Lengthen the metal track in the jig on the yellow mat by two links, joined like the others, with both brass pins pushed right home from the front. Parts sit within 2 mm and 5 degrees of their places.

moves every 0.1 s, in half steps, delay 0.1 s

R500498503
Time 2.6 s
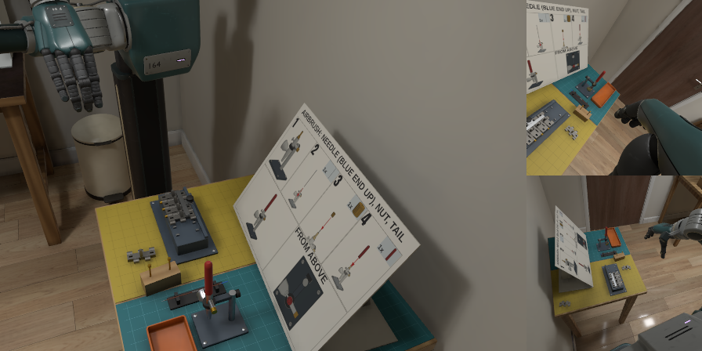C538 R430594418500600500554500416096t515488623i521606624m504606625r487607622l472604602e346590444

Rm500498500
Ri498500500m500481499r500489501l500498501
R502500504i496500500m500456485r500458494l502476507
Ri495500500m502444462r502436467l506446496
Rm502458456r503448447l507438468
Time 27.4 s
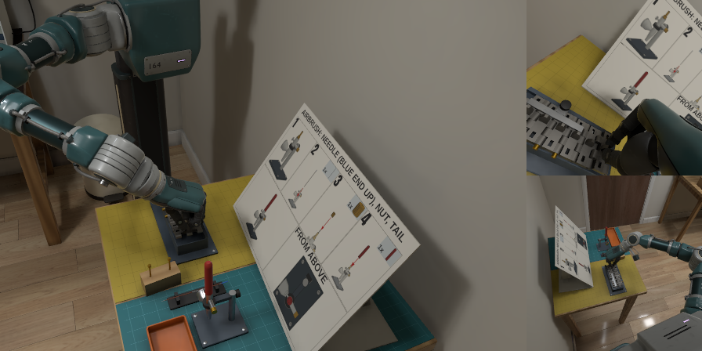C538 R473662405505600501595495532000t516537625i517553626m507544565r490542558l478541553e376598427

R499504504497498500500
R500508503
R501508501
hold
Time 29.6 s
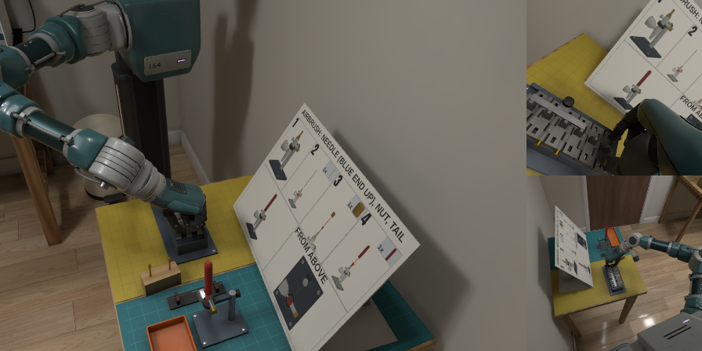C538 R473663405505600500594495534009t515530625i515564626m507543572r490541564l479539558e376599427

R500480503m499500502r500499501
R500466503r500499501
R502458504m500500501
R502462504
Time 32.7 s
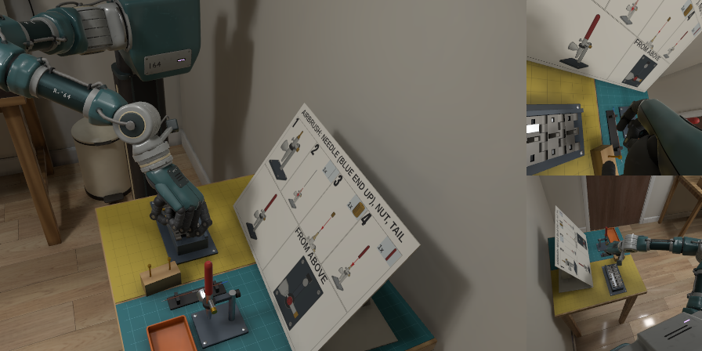C538 R470655393480595477592509461026t516519607i516576610m507543573r490540565l479539559e379581429

R496504475479552511500t500503499i501496498m500500497r500500497l501500498e543512488
R494504473479552511500r500500497e553506488
R496502475479550511500t501499500i500501500m500500502r500500502l500500501e565498491
R496504475481548512500t500498501i500500501m500500503r500500503l500500502e569502492
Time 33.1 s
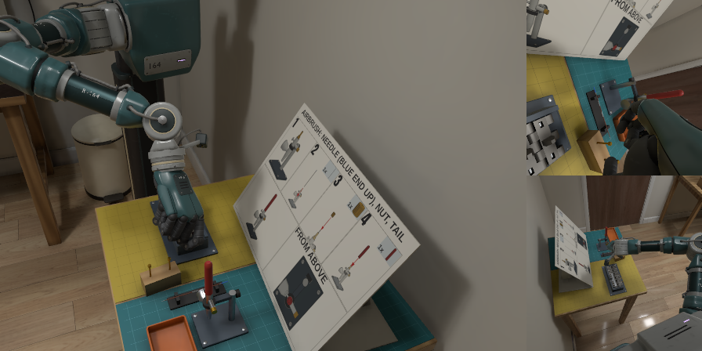C538 R468656386465590473571507430020t516522606i517571606m506543570r490540563l479539557e388581427

R496504475482546511500t500501500i500497500m500500501r500501500l500501500e569502495
R496506478484542509500t500499500i500500501m500500501r500500501l500500501
R498502485486532509500t500501500
R498500493492520506500
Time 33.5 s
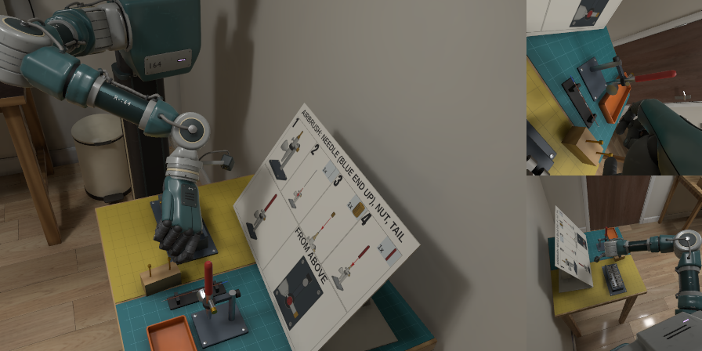C538 R467657381451584476546501411020t516521606i517571607m506543573r490540565l479539559e401581426

R499500499496510504500
hold
hold
hold
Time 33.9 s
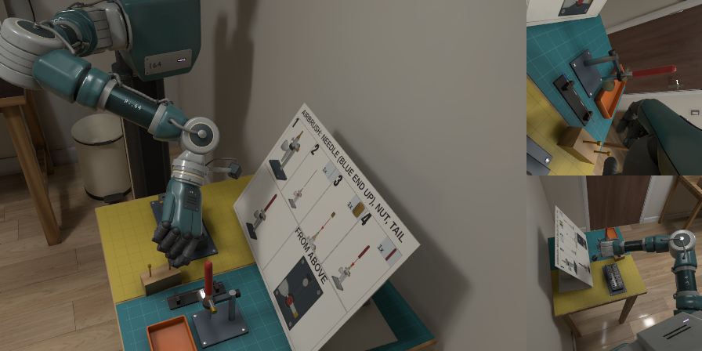C538 R466657380447582477540500408020t516522606i517572608m506543574r490540566l479539560e406582425

R501502501494500513500t501505500i500495500
R500508500487500529500e545518500
R501516501481500545500i501495500e568534502
R499520501477500552500i500495500e580536507
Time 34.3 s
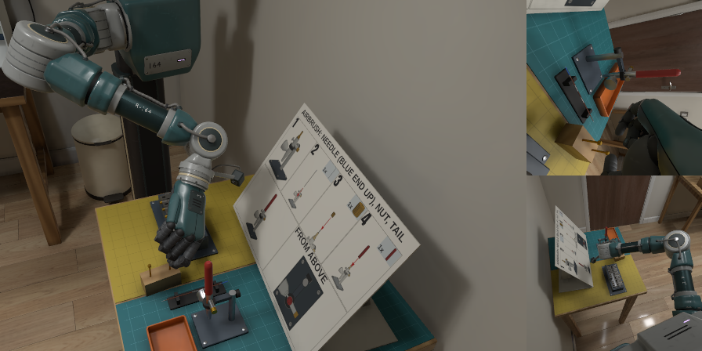C538 R466657380437573473539500408014t517526606i517568608m506543574r490540566l479539560e410583426

R499522501481500542500t500501500i500496500e571528510
R497520503487500526500t500502500e544522507
R497514503494500513500t500503500i500499500
R500508503t500500499i500498499
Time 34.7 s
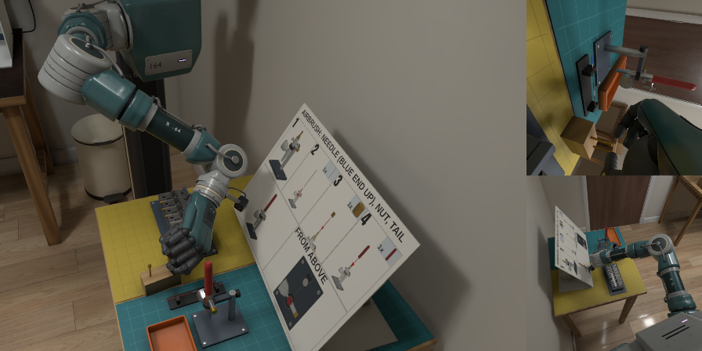C538 R465661379421551466539500408010t517528606i518564608m506543574r490540566l479539560e424589427

R500504503t500502499i500496498m500500497r500500497l501500498
R500502503t500499500i500499500m500501500r499500500l501500500
Rt500502499i500498499m500500499r500500499l500500499
Rt500501501i499502501m500500502r500500502l500500501
Rt500502501i500498501r500500501
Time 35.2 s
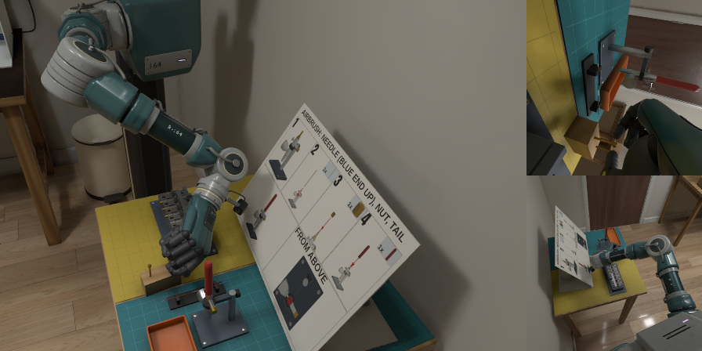C538 R465662379420550466539500408007t517530606i518562607m506544573r490540565l479539559e425590427

R502498504t500504501i500496501
R502496504t501505500
Ri501494500
Rt500503500i501494500
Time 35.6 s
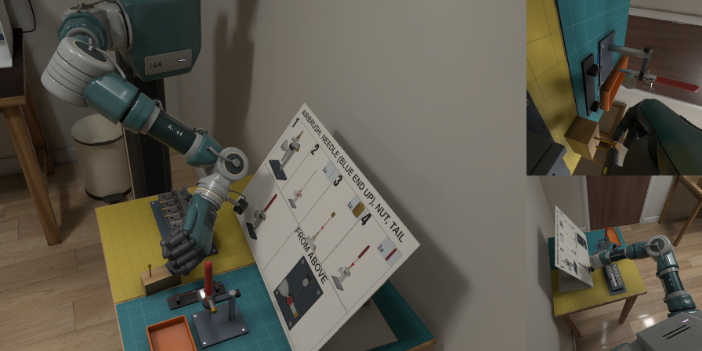C538 R465662379420550466539500408001t518534607i518558608m506543574r490540566l479539560e425590427

Ri501494500
Rt500502500i501495499
Rt500499499i500498499m500500499r500500499
Ri500499498m500500498r500500498l500500498
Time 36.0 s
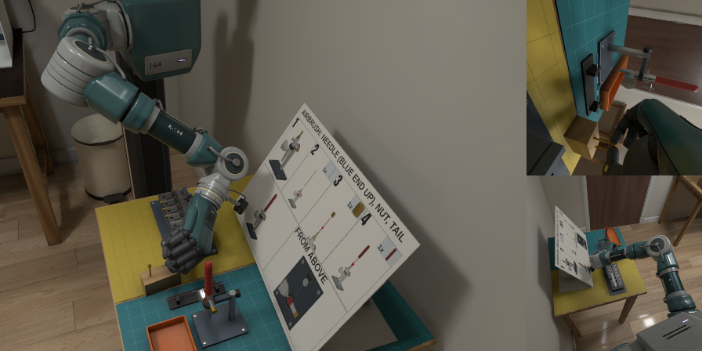C538 R465662379420550466539500408000t518535607i519553609m506543574r490540566l479539560e425590427

Rm500500497
Rt500503499i500498499r500501498
Rm500500498r500501498l500501499
hold
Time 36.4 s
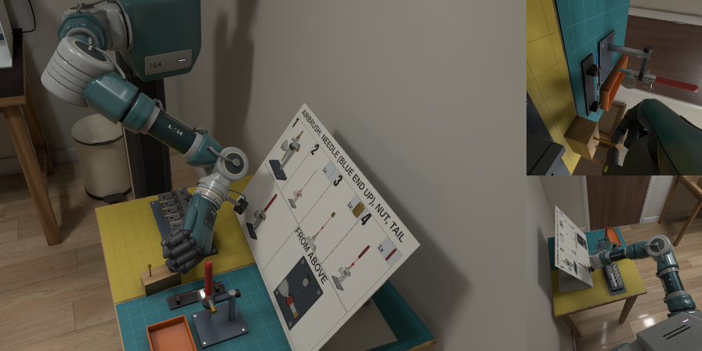C538 R465662379420550466539500408000t518535606i519553608m507543571r490540564l479539558e425590427

Rt500502499
Rl501500499
hold
hold
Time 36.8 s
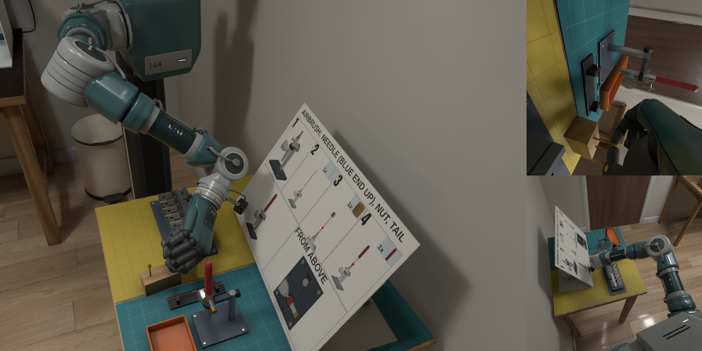C538 R465662379420550466539500408000t517535606i519553608m507543571r490541563l479540557e425590427

R503496503
R503490503
R500478503
R499468504501500499500
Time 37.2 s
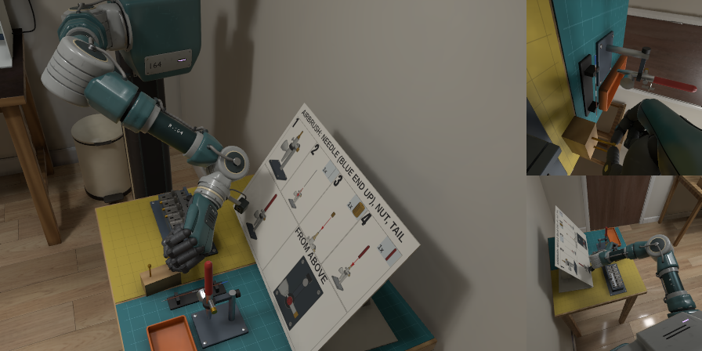C538 R465660379420550466539500408000t517535606i519553608m507543571r490541562l479540556e425590427

R495460509504498490500
R491458513509498478500
R481464521516498464500e416466492
R476474527523496451500e389474492
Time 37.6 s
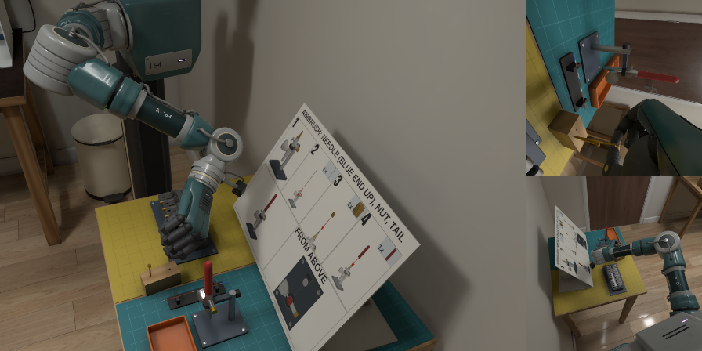C538 R464653381426559467541500409000t517535606i519553608m507543570r490541562l479540556e418585426

R469486532526496440500e365492495
R465496533529498435500e353512503
R464504535529500432500e349530513
R467508534529502432500e353542524
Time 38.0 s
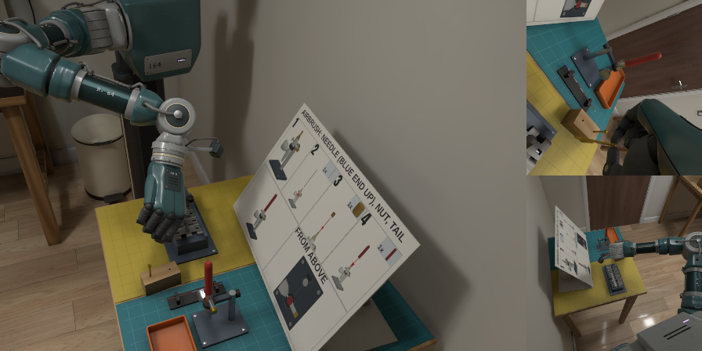C538 R459653388459589480543499410000t517535606i519553608m507543570r490541562l479540556e392582426

R465516536529504432500e358550536
R464522535529506432500e365552549
R462532533529506432500
R465538533529508432500
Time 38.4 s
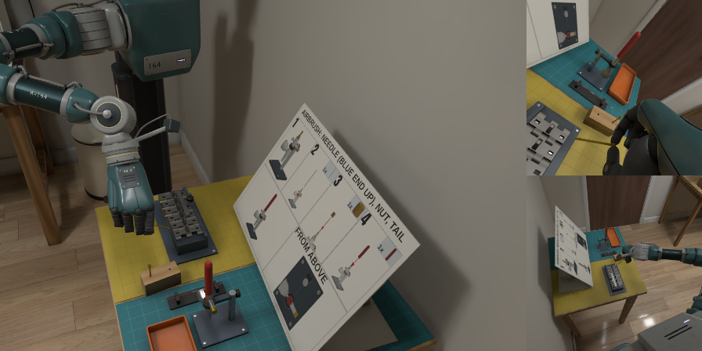C538 R453657395506600500540497408000t517535606i519553608m507543570r490541562l479540556e363591433

R468546530526508438500
R470550527522508445500
R479546521518506459500
R487536515510506474500
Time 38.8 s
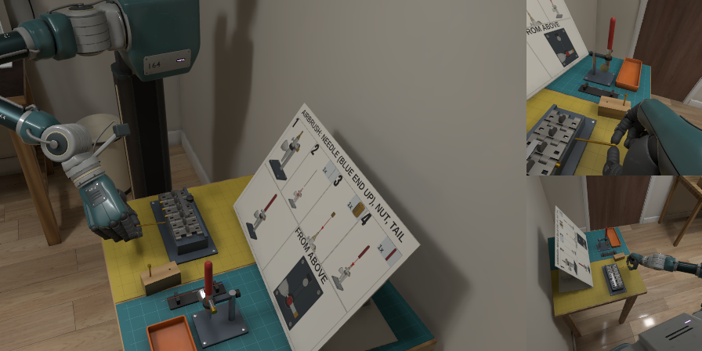C538 R449666402546587515534498406000t517535606i519553608m507543570r490541562l479540556e344601445

R493520507505504488500
hold
R500500503
hold
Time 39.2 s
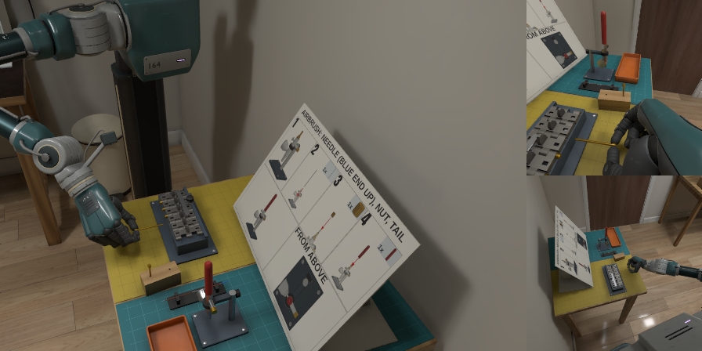C538 R448669403554583517532499405000t517535606i519553608m507543570r490541562l479540556e341603448

hold
R502500504500500497500
R505502507500502497500
R506504508500504497500
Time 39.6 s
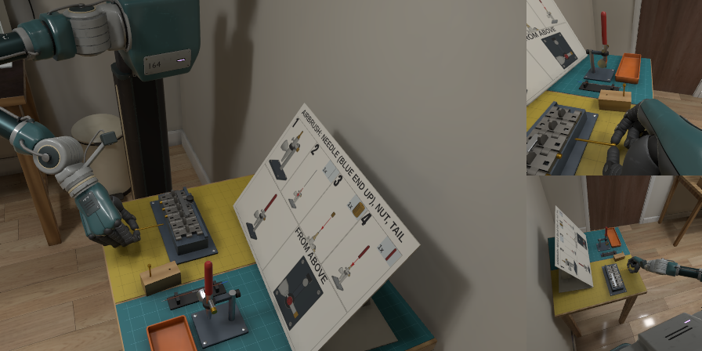C538 R448670404555582517532499405000t517535606i519553608m507543570r490541562l479540556e341603448

R510506509503504497500
R509504508503504497500
R506502508
R503500505499502499500
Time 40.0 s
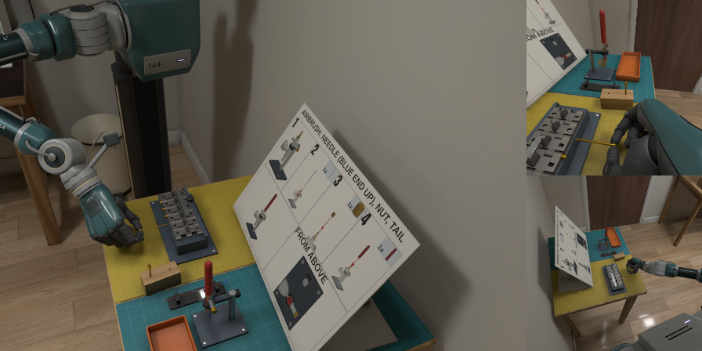C538 R449671405556581517529500404000t517535606i519553608m507543570r490541562l479540556e342604447

hold
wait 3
R502498504
R503498505
R503498505500498500500
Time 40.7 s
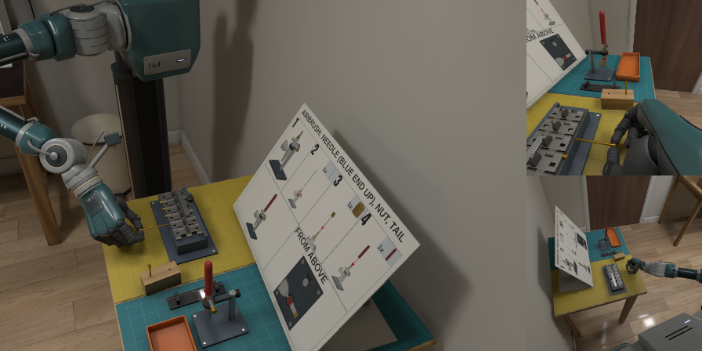C538 R450671405557581516529499404000t517535606i519553608m507543570r490541562l479540556e342604447

R506500505
R506500505
hold
R503498503
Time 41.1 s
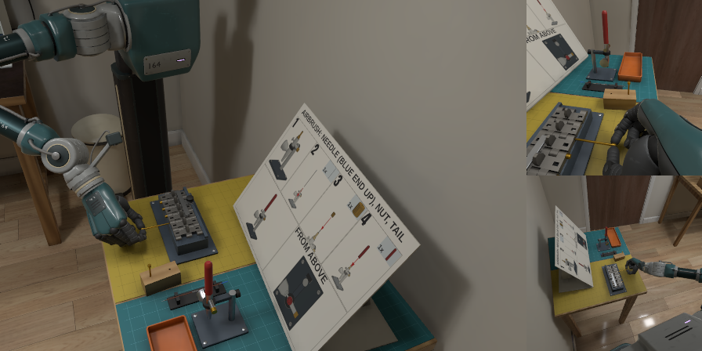C538 R451671405557581517530499404000t517535606i519553608m507543570r490541562l479540556e342604447

R503498503
hold
hold
R500500503
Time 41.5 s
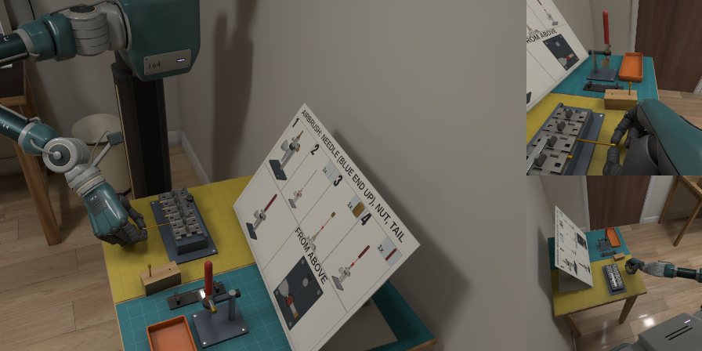C538 R451671406557581517530499404000t517535606i519553608m507543570r490541562l479540556e342604447

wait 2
R503500505
R507500507499500501500
R516500509500500503500
R522500511499500504500
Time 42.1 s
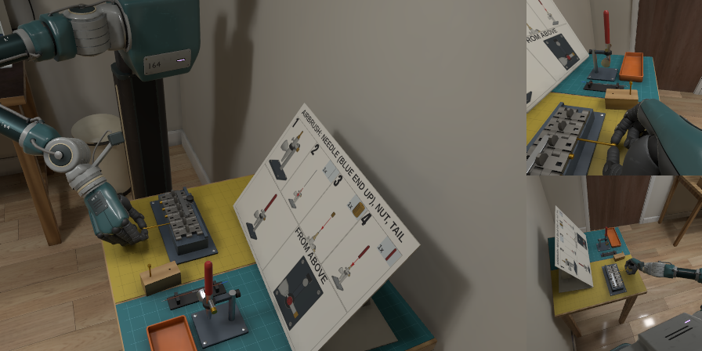C538 R452671406557581517530499404000t517535606i519553608m507543570r490541562l479540556e343605446

R529502515
R529502515500500503500
R528500514
R519500512
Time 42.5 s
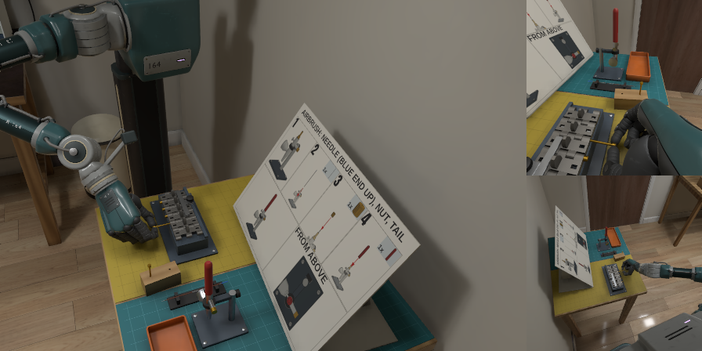C538 R457671408555582517530499404000t517535606i519553608m507543570r490541562l479540556e347605443

R510500509e505496494
Re503492497
hold
hold
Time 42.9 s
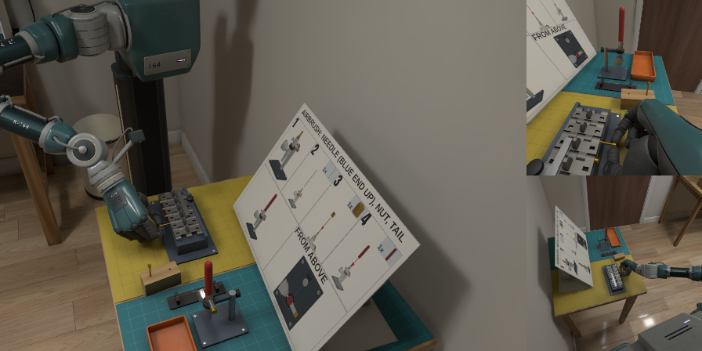C538 R459671409555582517530500404000t517535606i519553608m507543570r490541562l479540556e349605441

Rt501501500
Ri500499500
Rt500499500i500501500
Rt500498500i500502500
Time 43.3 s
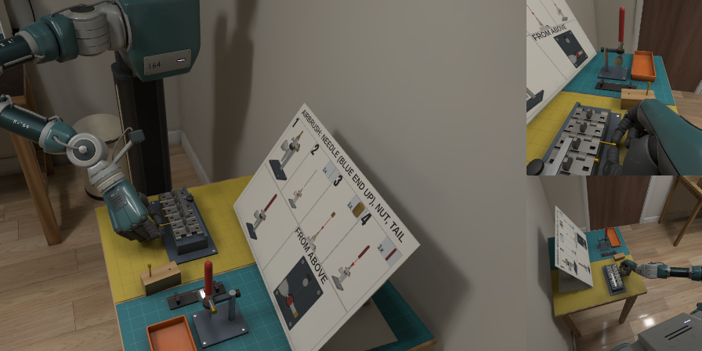C538 R459671409555582517530500404000t518535606i519553608m507543570r490541562l479540556e349604441

Rt500498500i500502500
Rt500497500i500503500
Rt500496500i499506500m500500501r500500501l500500501
Rt500498500i499506499m500500502r500500502l500500502
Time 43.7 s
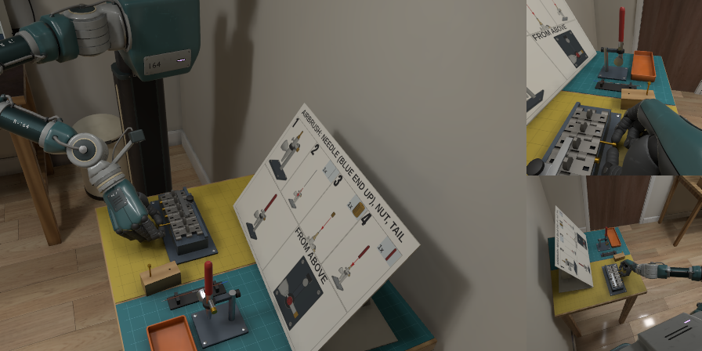C538 R459671409555582517530500405001t518533606i519556608m507543570r490541562l479540556e349604441

Rt500501500
Rm500500502r500500502l500500502
R501500501500498500500m500500502
R494500500500488500500
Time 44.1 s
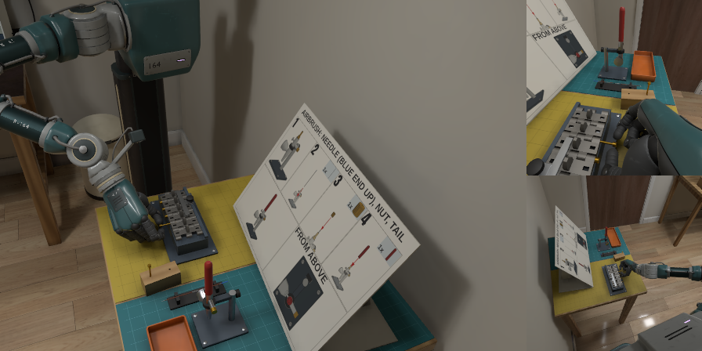C538 R459671409555582517530500404005t518532606i518561608m507543572r490541565l479540558e349604441

R489498501500478500500r500499501l500499501
R480498504500472500500
R478498507500468500500
R482498508499472499500
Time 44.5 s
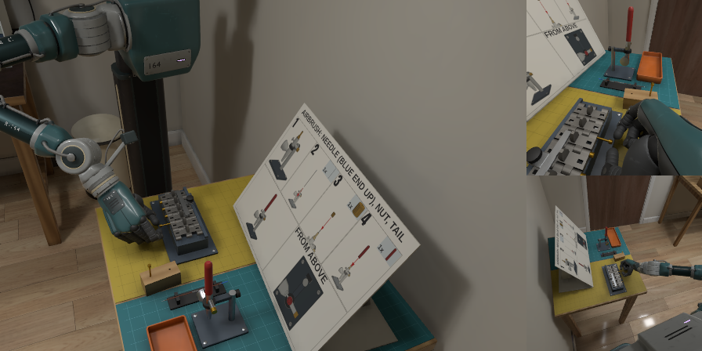C538 R457672410552582524542500409004t518533606i518562608m507543574r490540566l478539560e347603442

R492496512499482499500
R504500517
R515500519
R522500517500498500500
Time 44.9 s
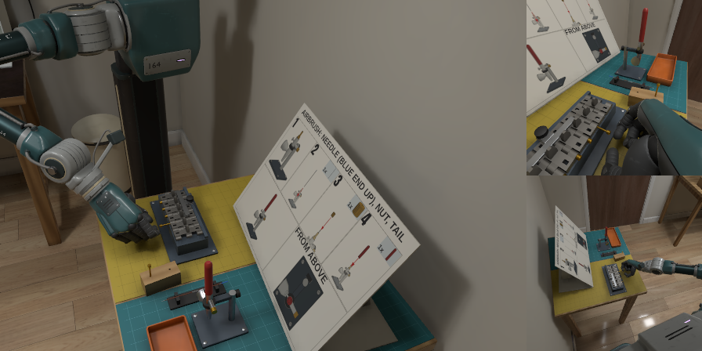C538 R454671411548582530554500416004t518533606i518562608m507543574r490540566l478539560e346601444

R525500514
R522500511
R516500509
R509498508
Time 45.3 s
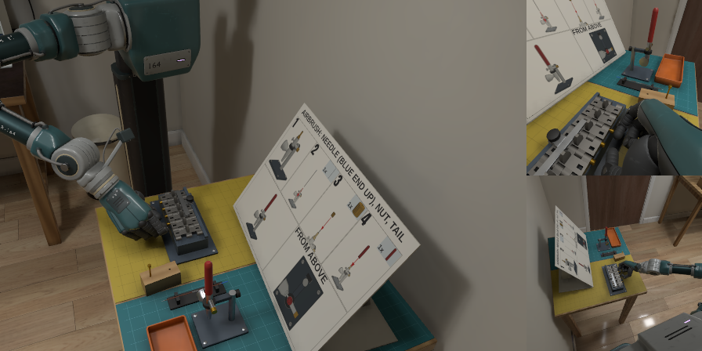C538 R459671414548582531555500416004t518533606i518562608m507543574r490540566l478539560e349601441

R507498507
hold
Ri500500501
Ri500501501
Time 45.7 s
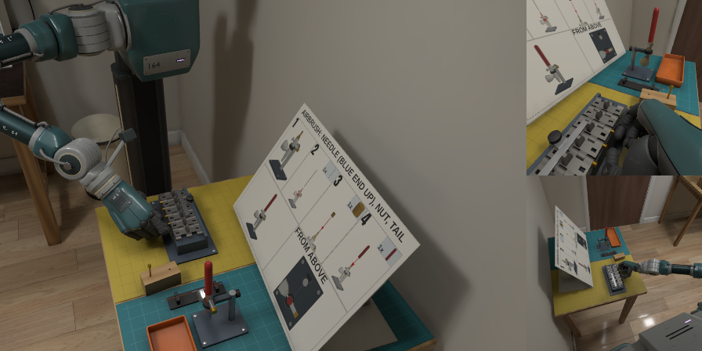C538 R459672414548582531554500416004t518533606i518561607m507543574r490540566l478539560e349601441

hold
Rt500498500i500502501
R503496505i500504501
R499496504499500501500i499504502
R497490497496500507500i499504502
R494486486491500513500
R496480472486500525500i500501500
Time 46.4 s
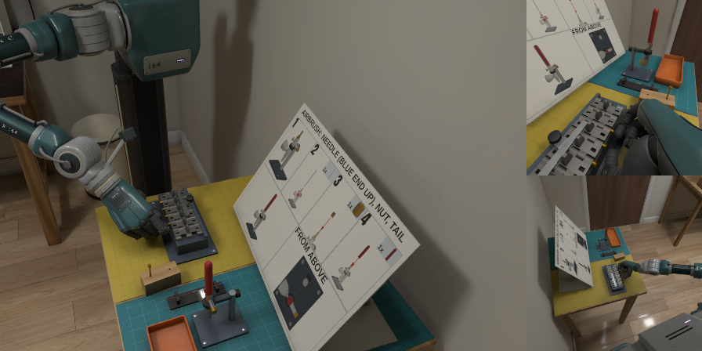C538 R459671414547583530554500416008t518531606i517564609m507543574r490540566l478539560e349601441

R498476458481500537500i500499499
R506472449474502547500
R508472443469504553500
R511470440467506559500i500499499
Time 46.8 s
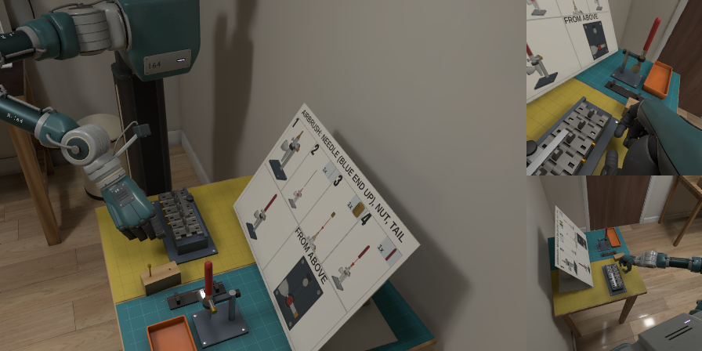C538 R457667404526595518553502415008t518531606i517565608m507543574r490540566l478539560e355596437

R511470437467506559500
R512472438467508559500e607452464
R509476439467510559500e617454471
R509482441469510556500
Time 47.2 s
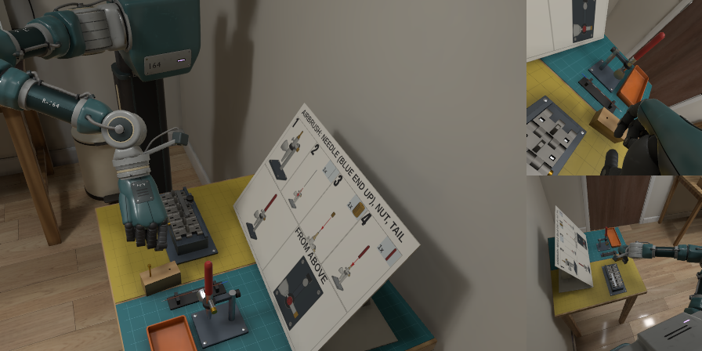C538 R458661390486599495548502412008t518531606i518564608m507543574r490540566l478539560e373587429

R508488449472510550500
R506494460478508539500
R504496474485504526500
R501498487491502513500e528510496
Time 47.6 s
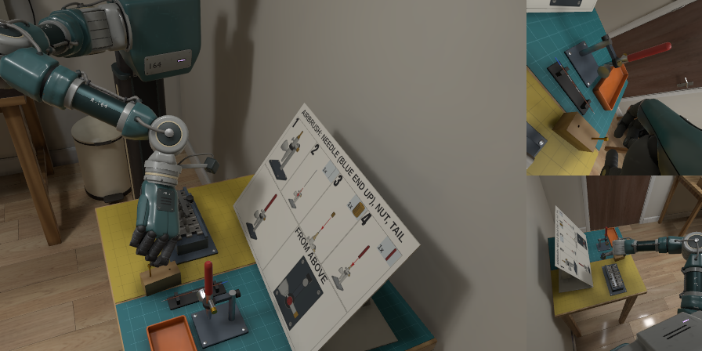C538 R458657378453586479541501409008t518531606i518564608m507543574r490540566l478539560e394582426

hold
R500498500499500501500
hold
R502500504
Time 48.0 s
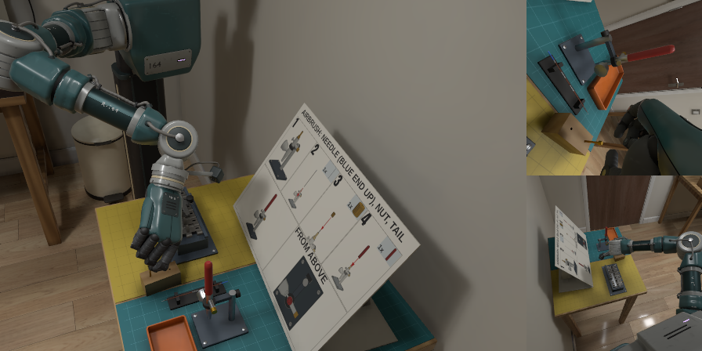C538 R458657376448582477540500409008t518531606i518564608m507543574r490540566l478539560e397583425

R502502504496500510500
R500506503490500523500e538514496
R500512500481500539500e558528495
R499518499476500551500
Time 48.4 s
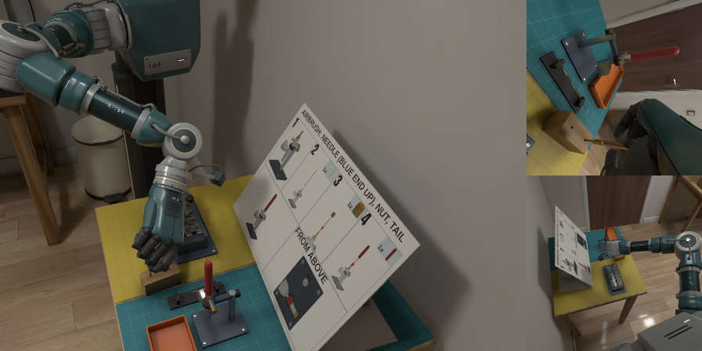C538 R458657376442577474540500409008t518531606i518564608m507543574r490540566l478539560e401584425

R499520499479500548500
R500520500486500533500e550532501
R499516501494500516500e520530499
R497512503497500506500e503526497
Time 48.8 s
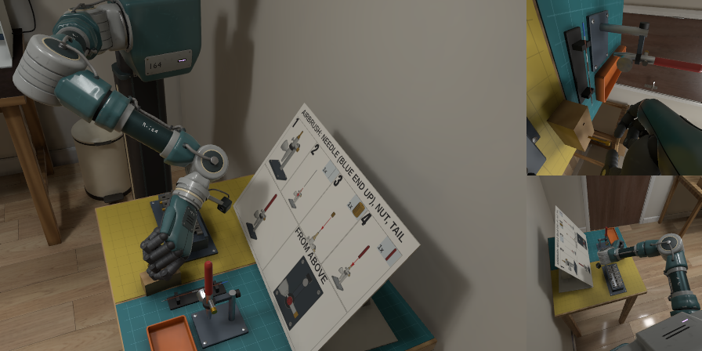C538 R457660375422552466540500409008t518531606i518564608m507543574r490540566l478539560e414590425

R499504501e494516497
Re496508499
hold
hold
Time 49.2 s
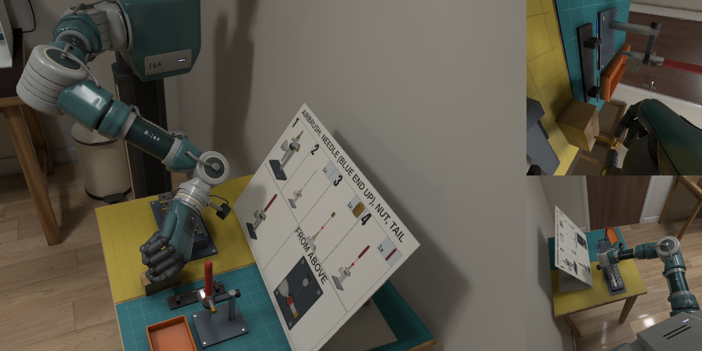C538 R456662375421550465540500408008t518531606i518564608m507543574r490540566l478539560e414593424

hold
R502498504i500499500
R504496504t500504500i501495500
hold
Rt500504500i501495500
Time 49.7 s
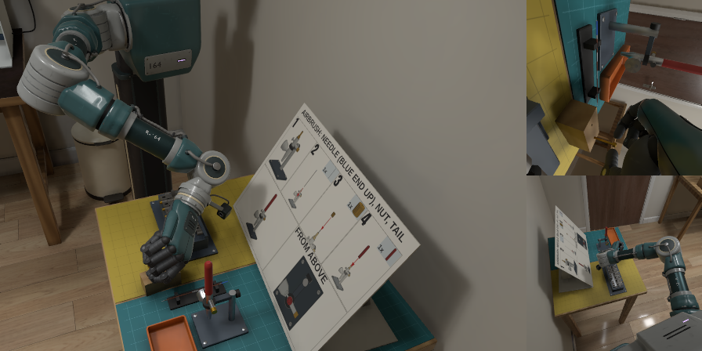C538 R457662375421550465540500409005t518532606i518562608m507543574r490540566l478539560e415593424

Ri500495500
Ri500495500
Rt499502500i500495500
Rt500502500i501495500
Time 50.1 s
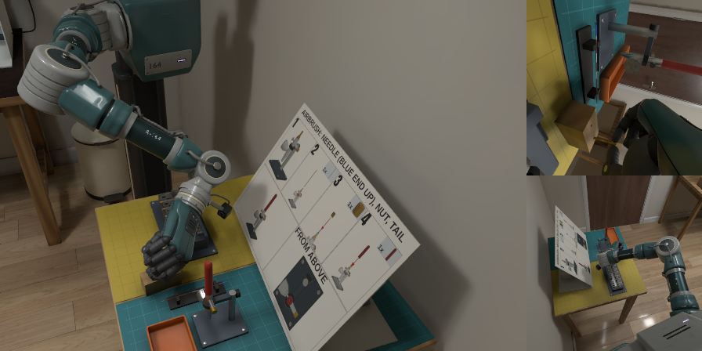C538 R457662375421550465540500409000t518535606i519556608m507543574r490540566l478539560e415593425

Rt500499500i500499500
Rt500500499i500499499m500500499r500500499l501501499
Rm500500498r500501498l501501498
Rt500503499i500498499m500500497
